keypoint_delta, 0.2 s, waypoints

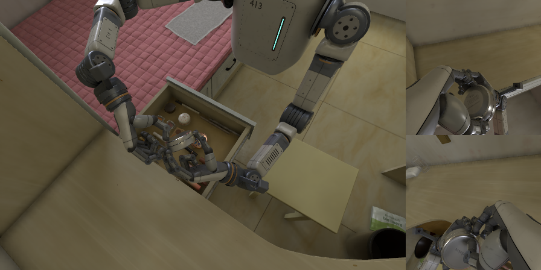R -105 431 169, 85 52 -14, -32 29 -90, 6, tips 17 32 106, 18 62 108, 6 43 74, -10 40 66, -21 39 60. L -71 441 175, -47 -59 66, 78 8 62, 65, tips 15 -8 124, 24 -87 126, 5 -88 125, -10 -43 55, -22 -42 51. Camera 1398, -5 91 41, 100 6 0

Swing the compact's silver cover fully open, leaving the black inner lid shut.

R505502502501499505498501496t500500500i500500500m500500500r500500499l500500500 L499499501490498491512500509t503461493i498521498m500521496r500500500l500500500
